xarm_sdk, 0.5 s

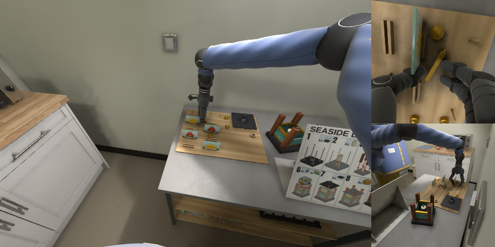R 809 144 37, 0 0 -100, 98 21 0, 27, tips 0 -26 176, 15 24 178, -15 24 178. Base. Camera 137 25 611, 70 23 -68, 32 -95 0
arm.set_servo_cartesian([809.4, 144.3, 37.1, -179.8, 0.2, 102.2])
arm.set_gripper_position(151)
arm.move_thumb(0.0, -25.6, 176.3)
arm.move_index(15.2, 23.9, 177.8)
arm.move_middle(-15.2, 24.0, 178.1)
base.move(0.0, 0.0, 0.0)

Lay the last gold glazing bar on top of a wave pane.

arm.set_servo_cartesian([809.1, 144.1, 30.9, -180.0, 0.1, 102.2])
arm.move_thumb(0.0, -25.7, 176.3)
arm.move_index(15.2, 24.1, 177.8)
arm.move_middle(-15.2, 24.0, 178.0)
